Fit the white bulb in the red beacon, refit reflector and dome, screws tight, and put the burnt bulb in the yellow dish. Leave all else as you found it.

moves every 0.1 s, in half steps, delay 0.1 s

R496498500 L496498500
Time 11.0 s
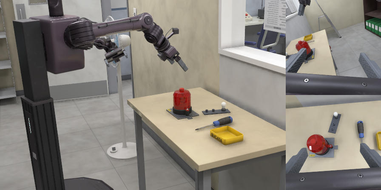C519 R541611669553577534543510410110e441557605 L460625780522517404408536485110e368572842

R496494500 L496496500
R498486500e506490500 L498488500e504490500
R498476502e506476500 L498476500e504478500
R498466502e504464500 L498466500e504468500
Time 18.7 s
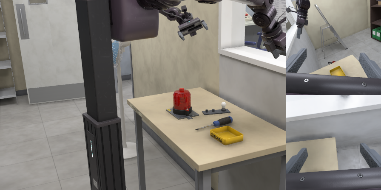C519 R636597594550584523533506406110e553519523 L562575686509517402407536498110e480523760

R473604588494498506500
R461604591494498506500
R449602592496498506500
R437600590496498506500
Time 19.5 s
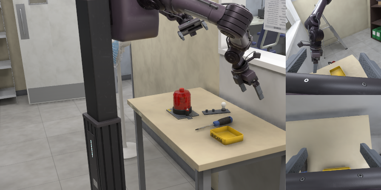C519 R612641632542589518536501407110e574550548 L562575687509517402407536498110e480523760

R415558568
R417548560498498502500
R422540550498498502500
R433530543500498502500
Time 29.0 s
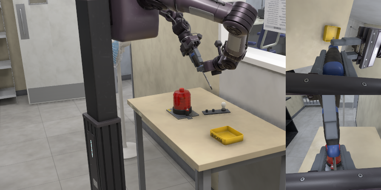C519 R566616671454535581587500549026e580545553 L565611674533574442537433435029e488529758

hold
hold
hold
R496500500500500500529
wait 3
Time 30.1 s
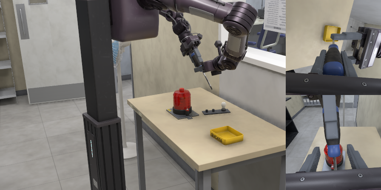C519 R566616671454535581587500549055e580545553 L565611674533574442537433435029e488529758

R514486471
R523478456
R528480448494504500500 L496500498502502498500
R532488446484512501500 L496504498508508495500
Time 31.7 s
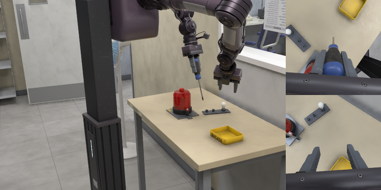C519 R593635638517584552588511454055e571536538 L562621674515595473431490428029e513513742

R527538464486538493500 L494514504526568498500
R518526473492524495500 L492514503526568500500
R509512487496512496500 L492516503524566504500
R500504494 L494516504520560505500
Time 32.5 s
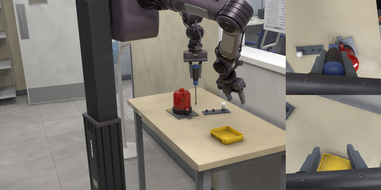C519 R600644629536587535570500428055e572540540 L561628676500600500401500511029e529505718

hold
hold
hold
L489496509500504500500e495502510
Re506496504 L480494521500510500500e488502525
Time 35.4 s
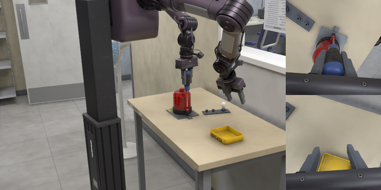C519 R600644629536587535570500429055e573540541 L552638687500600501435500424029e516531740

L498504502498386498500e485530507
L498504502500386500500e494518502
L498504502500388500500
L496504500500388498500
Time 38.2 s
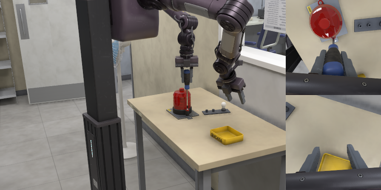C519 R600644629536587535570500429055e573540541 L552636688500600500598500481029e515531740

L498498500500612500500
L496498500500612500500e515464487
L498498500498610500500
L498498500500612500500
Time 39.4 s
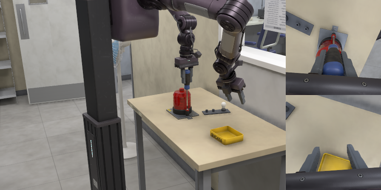C519 R600644629536587535570500429055e573540541 L552636687500600501404501473029e520520736

L496498500500612500500e504494494
L496502502500604500500
L496508500500564500500
L498512500500522500500
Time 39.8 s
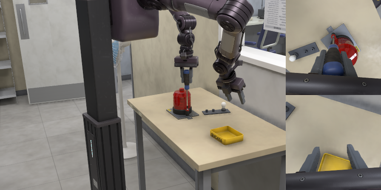C519 R600644630536587535570500429055e573540541 L552637688500600500408500540029e521518735

L496510502
hold
hold
L498504502500450500500
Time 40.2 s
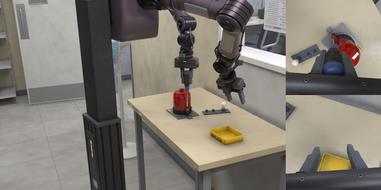C519 R600644629536587535570500429055e573540541 L552638687500600500410500544029e521518734

L498504502500402500500
L498504502500388500500
L496504502500388498500
L496504502500386498500
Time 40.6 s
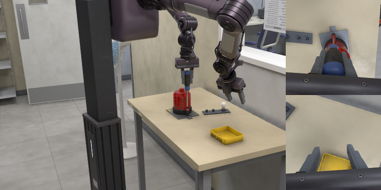C519 R600644629536587535570500429055e573540541 L552638687500600501402500478029e519524737

L496504502498384498500
L498504502498386500500
L498504502498386500500
L496504502500386498500e488532505
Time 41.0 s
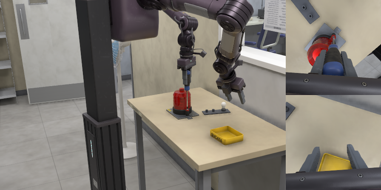C519 R600644630536587535570500429055e573540541 L552638687500600500462500407029e515533740

L496504502500386498500
L498504502500386498500
L498504502498386498500
L498504502498384498500e486528503
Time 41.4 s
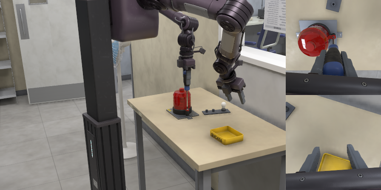C519 R600644629536587535570500429055e573540541 L552638687500600501535501406029e512538741

L498504502500384498500
L498504502500386498500e496510500
L498504502500386498500e500502500
L498504502500386498500e502498500
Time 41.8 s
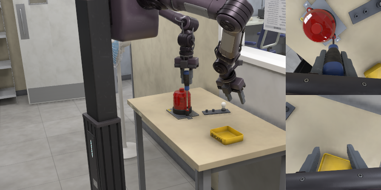C519 R600644629536587535570500429055e573540541 L551638687500600501597500476029e510542742

L498504502500386498500
L498504502500386498500e498504500
L498506502500386498500e498500502
L498504502500386498500e500500500
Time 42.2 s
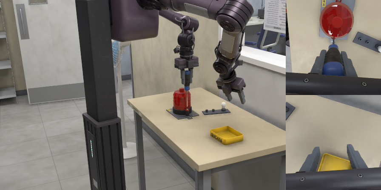C519 R600644629536587535570500429055e573540541 L551637687500600500588500548029e510542742

L498504502500392498500e498502502
L498496502500434498500
L498488504500484498500e494504504
L498488504500542500500
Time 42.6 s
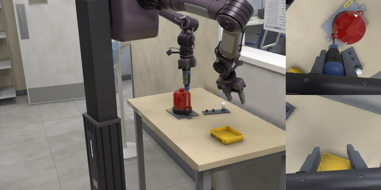C519 R600644629536587535570500429055e573540541 L552637688500600501546499589029e510543742

L496494500500588500500
L496498498500606500500
L498498500500612500500
L498498502500612500500e514468497
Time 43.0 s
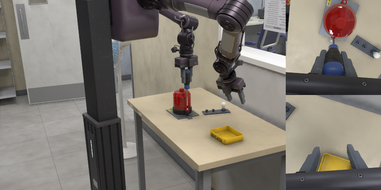C519 R600644629536587535570500429055e573540541 L552636687500600500594500533029e511539742

L498498502500612500500
L498498500500612500500
L498498500500610500500
L498498502500610500500e515468491
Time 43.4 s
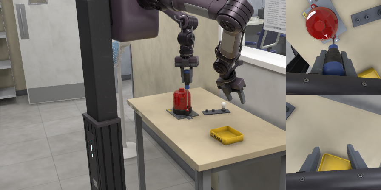C519 R600644629536587535570500429055e573540541 L552636687500600500587500451029e514532741

L496498502500612500500
L496498500500612500500
L498498500500612500500e517468483
L498498500500612500500
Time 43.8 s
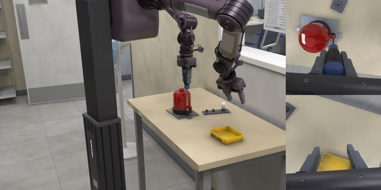C519 R600644629536587535570500429055e573540541 L552636687500600500530500405029e517527739

L498498500500612500500
L498498502500610500500e509480491
L496498502500610500500e504488494
L496500502500612500500e502496498
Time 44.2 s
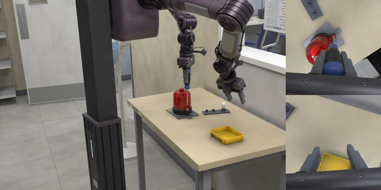C519 R600644629536587535570500429055e573540541 L552636687500600501439501421029e520520736

L496498500500612500500e500508500
L498498500500610500500e502498498
L496500500500612502500e504498494
L498498500500612500500e500504500
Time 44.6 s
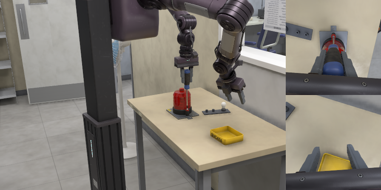C519 R600644630536587535570500429055e573540541 L552636687500600500400500495029e520520736

L496500500500604500500
L498506502500564500500
L498514502
L496510500
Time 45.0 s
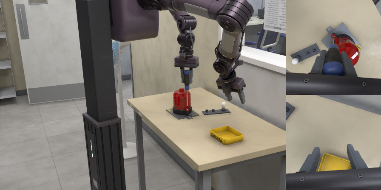C519 R600644629536587535570500429055e573540541 L552637687500600500410500543029e521519735

L496504502500500500500
hold
hold
L498504502500452500500
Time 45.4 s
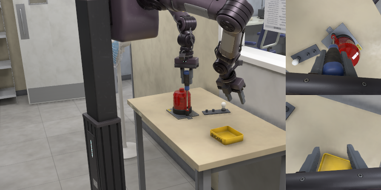C519 R600644629536587535570500429055e573540541 L552638687500600500410500543029e521519735

L498504500500404500500
L498504502500388498500
L496504502498386498500
L496504502498386498500
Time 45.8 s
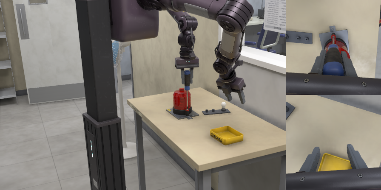C519 R600644629536587535570500429055e573540541 L552637687500600501405500468029e518527738

L498504502500386498500
L498504502500386500500
L498504502498386500500
L496504502500386498500
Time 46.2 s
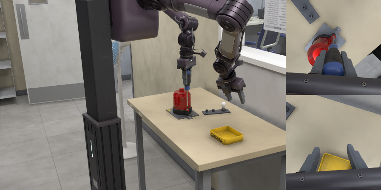C519 R600644629536587535570500429055e573540541 L552637687499600500462500407029e514534741

L496504502500386498500
L498504502500386498500
L498504502500384498500e488526503
L498504502500386498500
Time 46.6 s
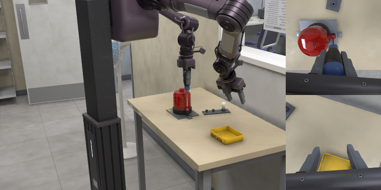C519 R600644629536587535570500429055e573540541 L552637687500600501546501411029e511541742

L498504502500386498500e494510502
L498504502500386498500e496506502
L498504502500386498500e498506500
L498504502500386498500e498506500
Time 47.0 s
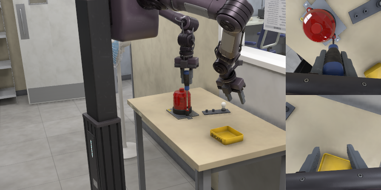C519 R600644629536587535570500429055e573540541 L551637687500600500597500476029e510542742

L498504502500386498500e500500500
L498504502500386498500e500500500
L498504502500386498500e502500498
L498504502500384498500e500502500
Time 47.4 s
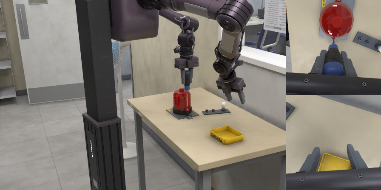C519 R600644629536587535570500429055e573540541 L551637687500600500588500548029e510542742

L498504502500392498500
L498496504500434498500e496504502
L498488504500484500500e506480502
L498488502500542500500e514466499
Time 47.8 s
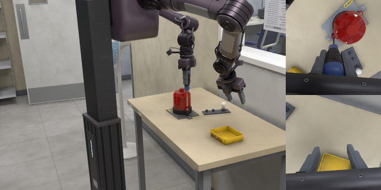C519 R600644629536587535570500429055e573540541 L552637687500600500545500589029e510543742

L496494500500588500500e516464495
L496496500500608500500
L498498500500610500500
L498500502500612500500
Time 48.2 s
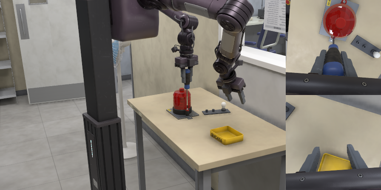C519 R600644629536587535570500429055e573540541 L552636687500600500594500534029e513534741

L498498502500612500500
L498498500500610500500
L496498500500612500500
L496498500500612500500
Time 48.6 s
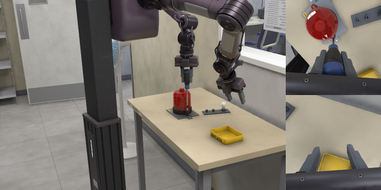C519 R600644630536587535570500429055e573540541 L552636687500600501587501451029e516529740

L498498502500610500500e515468487
L498498502500612500500
L498498500498612500500
L496498500500610500500
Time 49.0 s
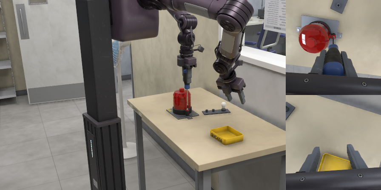C519 R600644629536587535570500429055e573540541 L552636687500600500519500402029e519522737

L498498502500610500500e507484492
L498498500500612500500e502498498
L496498500500612500500e502496498
L496498502500612500500e500502500
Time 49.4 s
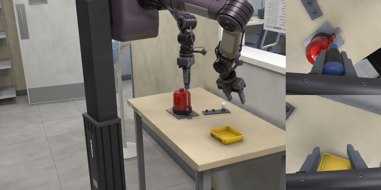C519 R600644630536587535570500429055e573539541 L552636687500600500439501421029e520520736

L496500502500612500500e500508500
L498498500500612500500e500500500
L498498500500612500500e504496494
L496500500500612500500e500504500
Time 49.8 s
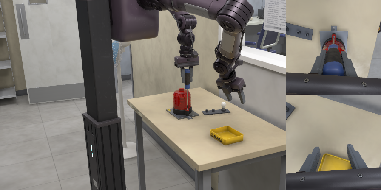C519 R600644629536587535570500429055e573540540 L551636687500600500400500494029e520520736

L498498500500604500500
L496508502500564500500
L498514502500522500500
hold
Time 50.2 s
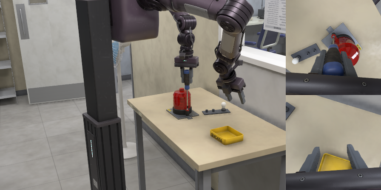C519 R600644629536587535570500429055e572540540 L552637687500600500410500543029e520519735

hold
L496504500500452500500
L498504500500404500500
L498504502498388500500
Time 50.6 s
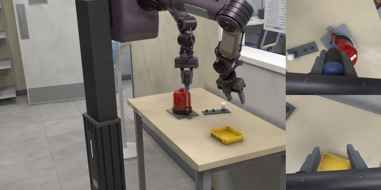C519 R600644629536587535570500429055e573540540 L552637687500600501400500510029e520523736

L496504502498386498500
L496504502498386498500
L498504502498386498500
L498504500500386498500
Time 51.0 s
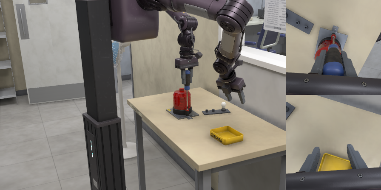C519 R600644630536587535570500429055e572540540 L552637688500600500427500431029e516530740

L498504500500386498500
L498504502498384498500
L498504502498386498500
L498504502500386498500
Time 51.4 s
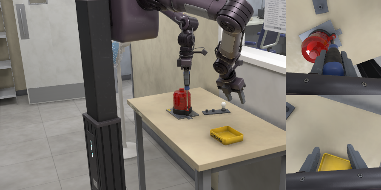C519 R600644629536587535570500429055e572540540 L551637687500600501494501400029e513536741

L498504502500386498500e486526503
L498504502500386498500
L498504502500386498500e496510500
L498504502500384498500e498504502
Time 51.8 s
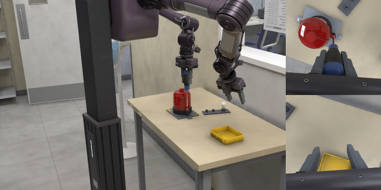C519 R600644629536587535570500429055e573540541 L551637687500600500578501438029e510542742

L498504502500386498500e498506500
L498504502500386498500e498504500
L498504504500384498500e500500500
L498504504500386498500e500502500
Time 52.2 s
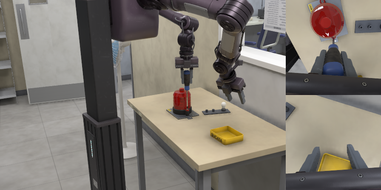C519 R600644629536587535570500429055e573540541 L551637687500600500598500518029e510542742

L498504504500386498500e500500500
L498504502500386500500e500502498
L498504502500394500500e500504498
L496496502500432498500e504490500
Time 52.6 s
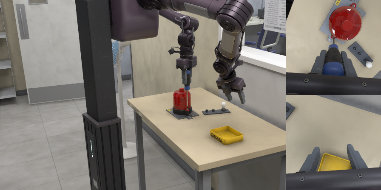C519 R600644629536587535570500429055e573540541 L552637687500600500553500585029e510542742

L496488502500482498500
L498488502500542500500
L496494502502590500500e514472495
L496498502502608500500
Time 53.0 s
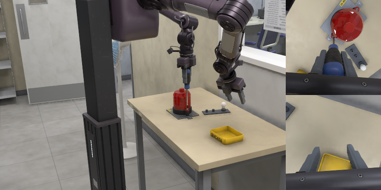C519 R600644630536587535570500429055e573540541 L551636688500600500572500569029e512537742

L498498500500610500500
L498498500500610500500
L498498502500612500500
L498498502500612500500
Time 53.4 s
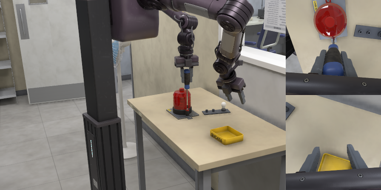C519 R600644629536587535570500429055e573540541 L552636688500600500600500491029e514532741

L498498500500612500500
L496498500500612500500
L498498502500612500500e515466487
L498498500500612500500
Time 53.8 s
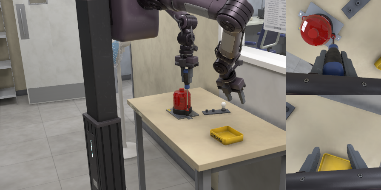C519 R600644629536587535570500429055e573540541 L552636687500600500558500419029e517525739

L498498500500610500500
L496500500500610500500
L498498502500612500500e507486492
L496498502500612500500e500502500
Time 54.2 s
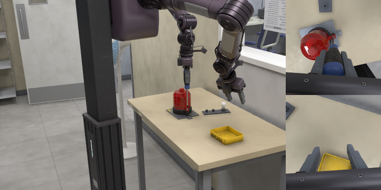C519 R600644629536587535570500429055e573540541 L552636687500600500477500403029e520520736

L496498502500610500500
L498498500500610500500e502498498
L498498498500612500500e502502498
L496498500500612500500e500500500
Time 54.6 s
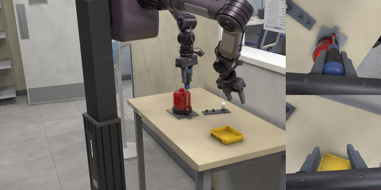C519 R600644629536587535570500429055e573540541 L552636687500600500412500453029e520520736

L498498502500612500500e500500500
L498498502500612500500e500506500
L498500500500604500500
L496508500500564500500
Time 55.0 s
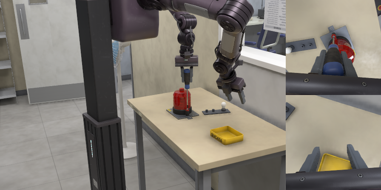C519 R600644630536587535570500429055e573540541 L552636687500600500406500534029e520519735

L496514500500522500500
L496510502
hold
hold
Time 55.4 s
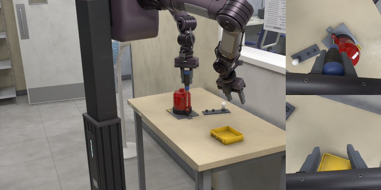C519 R600644629536587535570500429055e573540541 L552637687500600501410500544029e521519734

L498504502500452500500
L498504500500404500500
L496504502500388498500
L496504502498386498500
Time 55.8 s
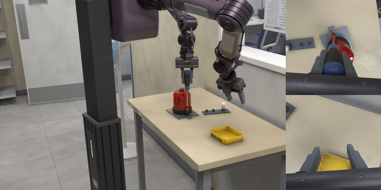C519 R600644629536587535570500429055e573540541 L552637687500600501401500489029e519524737

L498504502498386498500
L498504502498386498500
L498504502498386498500
L498504500500386498500
